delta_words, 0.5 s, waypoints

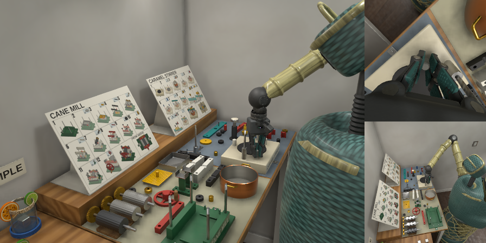R 295 562 1159, 0 100 0, -99 0 -11, 13. Base. Camera 632, -1 34 94, 100 3 0

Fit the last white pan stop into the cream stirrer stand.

R right 0 tipaway 0 open 13 B500500500
